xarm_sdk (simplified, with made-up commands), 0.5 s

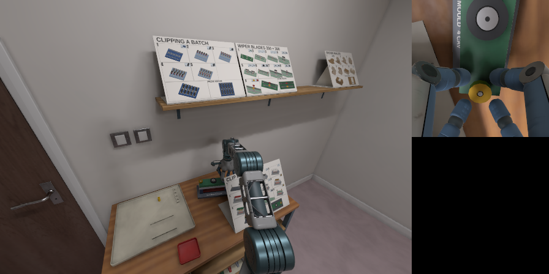R 601 -327 916, 0 0 -100, 51 -86 0, 41, tips 0 -30 157, 30 0 157, 0 30 157, -30 0 157. Base. Camera 22 122 1589, 80 -40 -45, -45 -89 0
arm.set_servo_cartesian([601.0, -327.2, 915.7, 179.8, 0.1, 30.8])
arm.set_gripper_position(217)
arm.move_thumb(0.0, -29.9, 157.1)
arm.move_index(29.5, 0.0, 157.4)
arm.move_middle(0.0, 30.1, 157.1)
arm.move_ring(-30.1, 0.0, 157.0)
base.move(0.0, 0.0, 0.0)

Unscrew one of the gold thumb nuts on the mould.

arm.set_servo_cartesian([600.8, -327.1, 915.8, 180.2, 0.1, -29.7])
arm.set_gripper_position(218)
arm.move_thumb(0.0, -29.9, 157.8)
arm.move_index(29.4, 0.0, 157.7)
arm.move_middle(0.0, 30.4, 157.1)
arm.move_ring(-29.9, 0.0, 157.8)
